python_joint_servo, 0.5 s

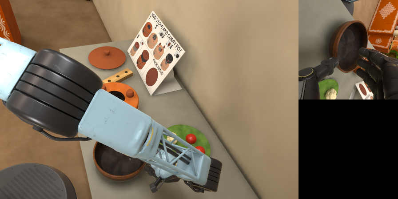R joints 85 83 29 65 -10 80 -148, 361 -545 130, 5 74 -67, 5 67 74, 46, tips 0 -36 175, 30 33 178, 0 33 178, -30 33 178. Torso joints 747. Base. Camera -23 -756 923, 60 34 -73, 58 -81 9
arm.servo_j([1.478, 1.444, 0.511, 1.140, -0.179, 1.404, -2.584])
arm.gripper.move(0.046)
arm.move_thumb(0.000, -0.036, 0.175)
arm.move_index(0.030, 0.033, 0.178)
arm.move_middle(0.000, 0.033, 0.178)
arm.move_ring(-0.030, 0.033, 0.178)
torso.move(0.747)
base.move(0.000, 0.000, 0.000)

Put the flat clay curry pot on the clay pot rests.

arm.servo_j([1.455, 1.551, 0.492, 1.036, -0.195, 1.398, -2.613])
arm.gripper.move(0.047)
arm.move_thumb(0.000, -0.037, 0.176)
arm.move_index(0.030, 0.034, 0.177)
arm.move_middle(0.000, 0.034, 0.178)
